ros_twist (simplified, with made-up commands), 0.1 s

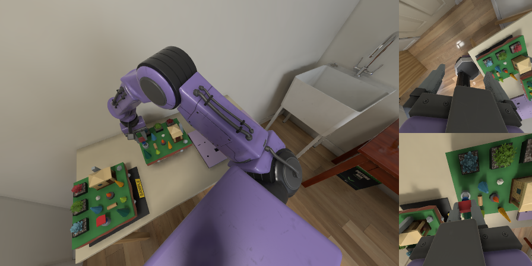R 576 -118 169, 0 0 -100, -27 -96 0, 27. L 400 390 342, 0 0 -100, 50 -87 0, 94. Base. Head -45 53. Camera 102 -52 718, 42 -43 -80, -71 -70 0

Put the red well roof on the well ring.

right_twist: {linear: {x: -0.003, y: -0.003, z: -0.063}, angular: {x: 0.00, y: 0.00, z: -0.04}}
right_gripper: {position: 0.000}
left_twist: {linear: {x: 0.000, y: 0.000, z: 0.000}, angular: {x: 0.00, y: 0.00, z: 0.00}}
left_gripper: {position: 0.094}
cmd_vel: {linear: {x: 0.000, y: 0.000}, angular: {z: 0.00}}
head: {pan: 0.00, tilt: 0.00}
